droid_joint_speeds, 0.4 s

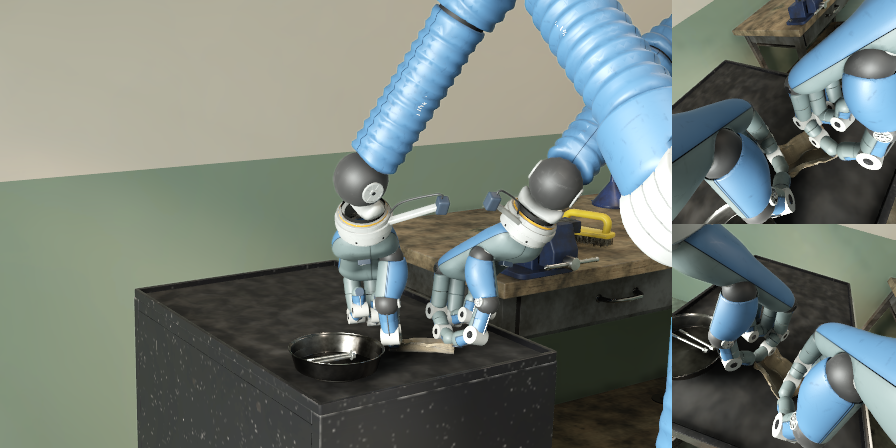R joints 118 -4 56 107 69 47 -48, 541 209 21, -14 30 -94, 99 -3 -16, 0, tips 29 61 176, 34 82 179, 11 70 110, -18 66 97. L joints 135 -7 -19 113 85 -39 -112, 598 294 18, -21 -1 -98, -84 52 18, 0, tips 29 -63 177, 33 -85 179, 11 -70 109, -19 -66 97. Torso joints 330. Camera -812 1315 618, 82 -53 -22, -54 -84 2

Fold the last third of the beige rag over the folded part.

[-0.25, 0.35, 0.12, -0.27, 0.76, -0.24, -0.89, 1.00, 0.000, 0.000, 0.000, 0.002, -0.002, -0.002, 0.000, 0.001, -0.009, 0.000, 0.004, -0.007, -0.20, -0.28, -0.14, -0.51, -0.86, -0.32, 1.14, 1.00, 0.002, -0.002, -0.002, 0.003, 0.003, -0.001, 0.002, -0.002, -0.007, 0.000, -0.001, -0.007, -0.002]
